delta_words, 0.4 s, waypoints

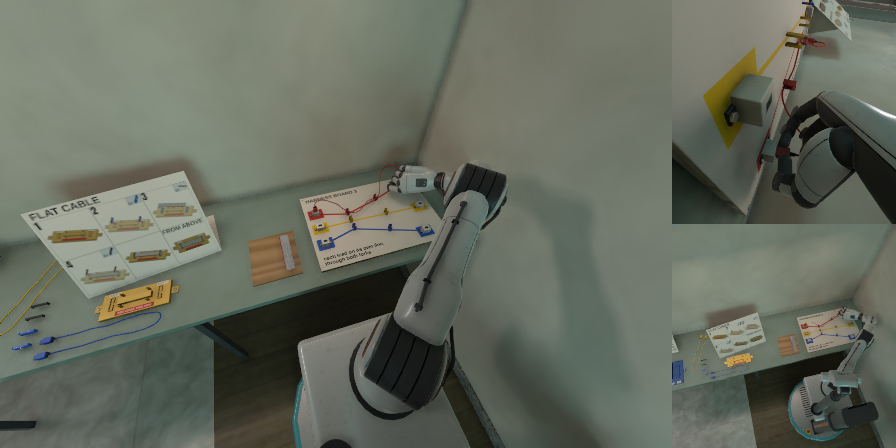R 270 737 832, -26 48 84, -96 -6 -26, 0, tips 22 51 152, 31 81 157, 9 64 89, -14 61 79, -32 60 71. Base. Camera 1580, 0 78 62, 100 0 0

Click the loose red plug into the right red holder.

R right 1 down 2 near 2 tipaway 0 open 4t497497499i495504500m500500500r500500500l500500500 B500500500
